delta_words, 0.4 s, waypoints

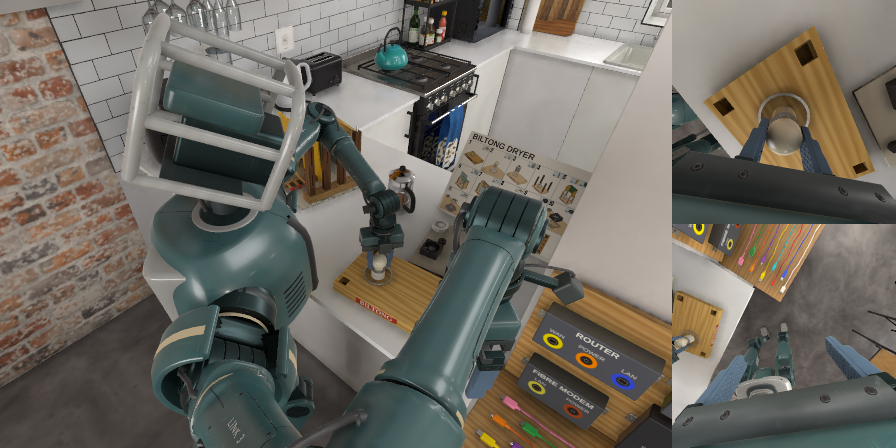R 162 460 296, 0 100 0, 4 0 -100, 110. L 118 815 788, 0 100 0, 99 0 16, 41. Base. Camera 899, 0 65 76, 100 0 0

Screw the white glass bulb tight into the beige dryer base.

R right 0 L right 0 cw 51 close 3 B500500500
